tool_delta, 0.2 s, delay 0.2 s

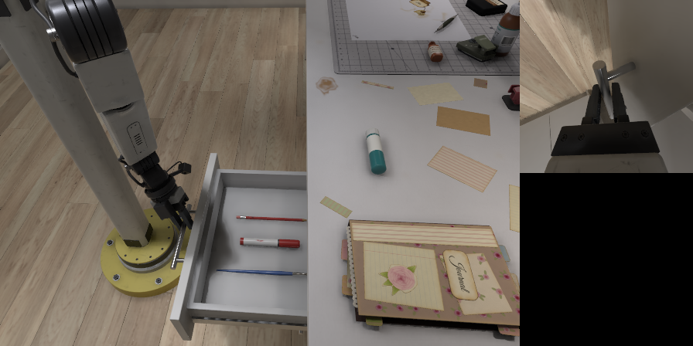R -206 697 469, 35 89 -30, 92 -39 -7, 16. Camera 721, -3 74 67, 100 4 0

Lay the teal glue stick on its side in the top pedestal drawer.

R499500500500499500512
